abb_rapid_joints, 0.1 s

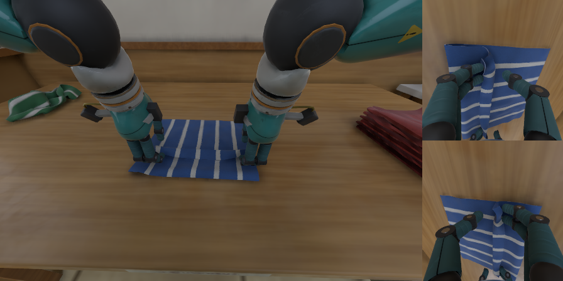R joints 73 43 -81 112 -129 77 90, 437 -84 829, 34 1 -94, -94 0 -34, 33, tips 0 -25 145, 12 24 146, -12 24 147. L joints 80 51 -91 114 -125 67 89, 445 127 828, 33 -1 -94, 94 -2 33, 33, tips 0 26 146, 12 -24 147, -12 -24 146. Torso joints 488. Base. Head 0 40. Camera 193 0 1055, 77 0 -64, 0 -100 0
T_ROB_R: MoveAbsJ [73.3,43.2,-81.5,112.1,-128.7,77.4,89.8], vmax, fine, tool0;
T_ROB_R: g_MoveTo 32.5;
T_ROB_R: Set_thumb [0.0,-25.5,145.2];
T_ROB_R: Set_index [11.5,24.2,146.4];
T_ROB_R: Set_middle [-11.5,24.1,146.6];
T_ROB_L: MoveAbsJ [80.1,50.6,-91.3,113.5,-125.1,67.2,88.8], vmax, fine, tool0;
T_ROB_L: g_MoveTo 32.6;
T_ROB_L: Set_thumb [0.0,25.7,145.6];
T_ROB_L: Set_index [11.5,-24.1,146.9];
T_ROB_L: Set_middle [-11.5,-24.0,146.4];
Set_torso [487.9];
Set_base [0.0,0.0,0.0];
Set_head [0.0,40.1];

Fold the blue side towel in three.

T_ROB_R: MoveAbsJ [73.6,42.9,-81.2,110.1,-128.1,76.6,88.2], vmax, fine, tool0;
T_ROB_R: Set_thumb [0.0,-25.2,145.2];
T_ROB_R: Set_index [11.5,23.4,146.4];
T_ROB_R: Set_middle [-11.5,24.6,146.4];
T_ROB_L: MoveAbsJ [80.3,50.3,-91.0,111.3,-124.2,66.3,86.9], vmax, fine, tool0;
T_ROB_L: g_MoveTo 33.0;
T_ROB_L: Set_thumb [0.0,25.6,145.6];
T_ROB_L: Set_index [11.5,-24.6,147.0];
T_ROB_L: Set_middle [-11.5,-24.3,146.5];
Set_base [0.0,0.1,0.0];
